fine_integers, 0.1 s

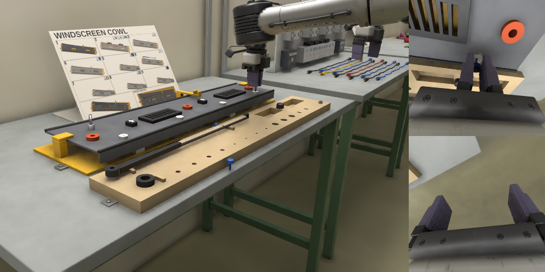R 430 -241 153, 0 0 -100, 0 -100 0, 94. L 602 144 63, 0 0 -100, 25 -97 0, 13. Base. Camera -349 1081 344, 75 -57 -34, -60 -80 2
43018,-24115,15276,31396,24,21,9400,60222,14435,6286,-31141,-4033,6,1326,0,0,0

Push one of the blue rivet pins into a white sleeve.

43019,-24130,15280,31395,24,21,9400,60239,14433,5876,-31144,-4035,1,0,-1,5,-1
